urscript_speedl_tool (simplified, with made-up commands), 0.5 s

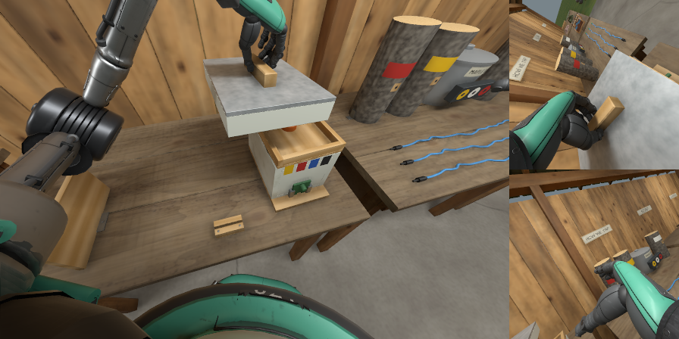R 386 96 275, -61 20 76, 69 -34 64, 96, tips 15 -12 123, 21 106 124, 4 106 125, -13 107 122, -28 104 102. L 7 145 405, -15 93 35, -95 -4 -30, 21, tips 15 -31 124, 22 -66 125, 4 -66 126, -13 -62 121, -28 -62 109. Base. Head 10 47. Camera 496, -1 78 62, 100 1 0

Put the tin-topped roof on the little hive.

right: speedl(in_tool([0.000, 0.000, 0.000, 0.00, 0.00, 0.00]), a=5)
right: rq_move(0)
right: set_thumb([0.000, 0.000, 0.000])
right: set_index([0.000, 0.000, 0.000])
right: set_middle([0.000, 0.000, 0.000])
right: set_ring([0.000, 0.000, 0.000])
right: set_little([0.000, 0.000, 0.000])
left: speedl(in_tool([0.076, -0.170, 0.058, -0.01, 0.01, 0.02]), a=5)
left: rq_move(240)
left: set_thumb([0.000, 0.000, 0.000])
left: set_index([0.000, 0.000, 0.000])
left: set_middle([0.000, 0.000, 0.000])
left: set_ring([0.000, 0.000, 0.000])
left: set_little([0.000, 0.000, 0.000])
set_base([0.000, 0.000, 0.000])
set_head([0.00, 0.00])
